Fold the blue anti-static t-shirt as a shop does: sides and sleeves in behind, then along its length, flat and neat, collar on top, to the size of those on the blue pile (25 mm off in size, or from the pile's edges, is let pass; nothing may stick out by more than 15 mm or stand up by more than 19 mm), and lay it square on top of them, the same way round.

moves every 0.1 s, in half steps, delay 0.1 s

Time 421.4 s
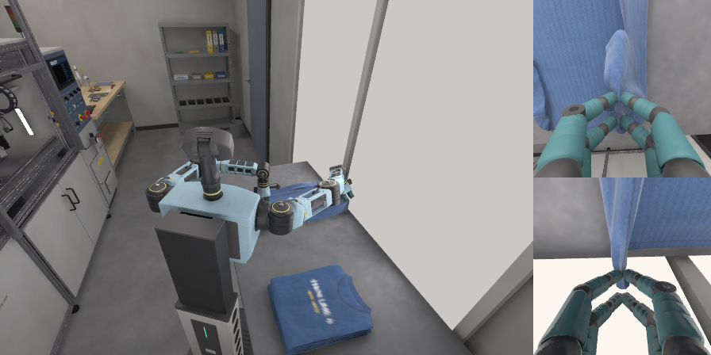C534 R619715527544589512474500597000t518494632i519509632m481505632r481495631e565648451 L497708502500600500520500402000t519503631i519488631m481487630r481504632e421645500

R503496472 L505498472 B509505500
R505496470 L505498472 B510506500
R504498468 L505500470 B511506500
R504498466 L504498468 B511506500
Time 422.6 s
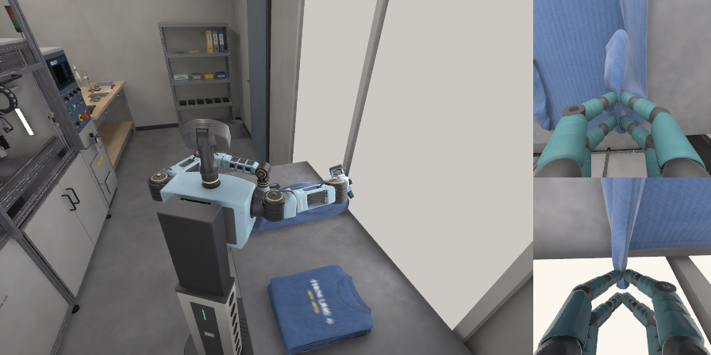C534 R619715527544589512474500597000t518494632i519509632m481505632r481495631e572644450 L497708502500600500520500402000t519503631i519488631m481487630r481504632e422645515

R508498458 L508500458 B515508500
R508498458 L508500458 B514508500
R508498458 L508498458 B514508500
R508496458 L508498458 B514508500
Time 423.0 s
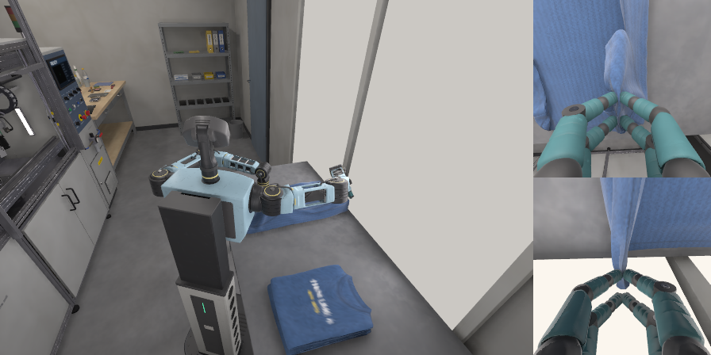C534 R619715527544589512474500597000t518494632i519509632m481505632r481495631e572643450 L497708502500600500520500402000t519503631i519488631m481487630r481504632e423645520

R510496459 L508498460 B514508500
R508498462 L508498462 B514508500
R508498462 L508498462 B514508500
R506498462 L508500462 B513508500
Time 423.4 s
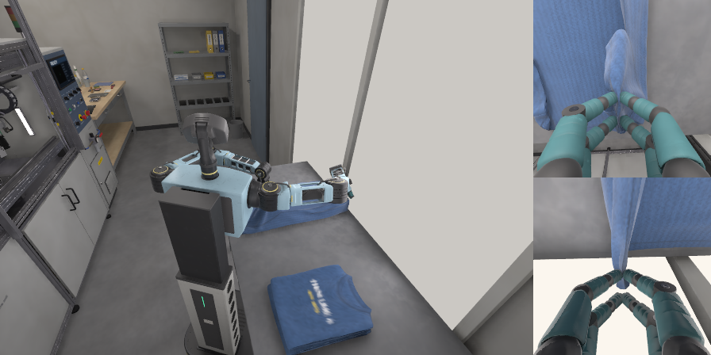C534 R619715527544589512474500597000t518494632i519509632m481505632r481495631e572643450 L497708502500600500520500402000t519503631i519488631m481487630r481504632e424645525

R506498464 L506500464 B512507500
R506496464 L506498466 B512506499
R506498468 L506498468 B511506499
R507498470 L507498470 B510506500
